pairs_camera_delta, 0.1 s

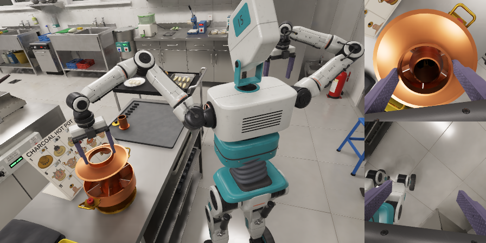R 522 -240 1203, 8 82 57, 97 -20 16, 128. L -348 142 920, 9 81 57, 86 -35 37, 103. Base. Camera 859, -8 -82 -57

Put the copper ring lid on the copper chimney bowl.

R: position x=+0 y=+0 z=+0 | L: position x=+0 y=-2 z=+0 rotation rx=-0.1 ry=-0.1 rz=+0.1 grip=-10 | base forward=+0 left=+0 turn_left=+0.0
